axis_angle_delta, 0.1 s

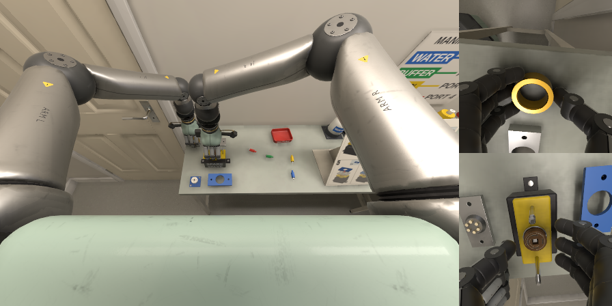R 463 69 109, -3 0 -100, -100 -1 3, 44, tips 0 -32 145, 23 30 146, 0 30 146, -23 30 146. L 580 183 18, -3 0 -100, 100 1 -3, 43, tips 0 28 144, 23 -21 145, 0 -33 147, -23 -24 146. Base. Head 0 60. Camera 123 2 679, 50 0 -87, 0 -100 0

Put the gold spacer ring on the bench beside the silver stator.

right position: 0.0 0.0 -1.3; rotation: 0.75 -0.62 0.21 0.1; gripper: 3.0; thumb: 0.0 0.8 0.0; index: 0.0 -0.8 0.0; middle: 0.0 -0.8 0.0; ring: 0.0 -0.8 0.0
left position: -0.1 0.0 -0.2; rotation: 0.47 0.87 -0.11 0.3; gripper: 4.5; thumb: 0.0 0.1 0.0; index: 0.0 -0.2 0.0; middle: 0.0 0.0 0.0; ring: 0.0 -0.1 0.0
base: 0.0 0.0 0.0
head: -0.1 -0.2
